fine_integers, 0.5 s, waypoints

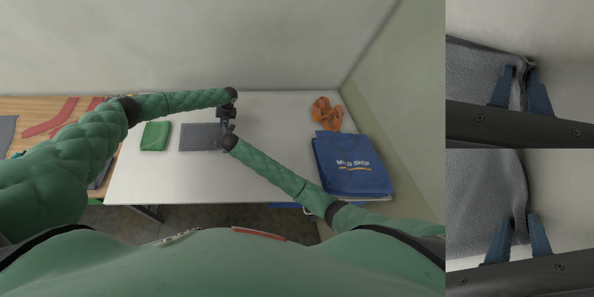R 668 -8 839, 50 11 -86, 1 -99 -13, 23. L 814 -6 837, -9 13 -99, 0 -99 -13, 20. Base. Head 0 58. Camera 133 -1 1675, 52 0 -85, 0 -100 0
66776,-806,83880,-29146,403,-7791,2307,81359,-556,83680,-30104,-55,1305,2046,0,0,0,6,10130

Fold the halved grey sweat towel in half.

66789,-193,83693,-29158,392,-7788,681,81334,53,83464,-30118,-60,1306,671,1,1,-1,19,10126
